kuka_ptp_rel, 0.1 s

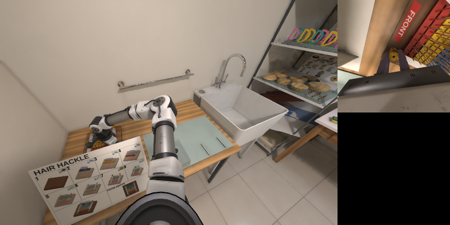R joints 15 97 -112 96 95 -67 -63, 697 263 825, 0 1 -100, 63 78 1, 24. Torso joints 670. Base. Camera 253 -15 1469, 74 -14 -66, -18 -98 0

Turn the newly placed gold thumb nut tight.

PTP_REL {A1 0.00, A2 0.14, A3 0.07, A4 0.10, A5 -0.10, A6 -0.10, A7 12.44}
GRIP(0.1)
SET_torso({t1 -1.7})
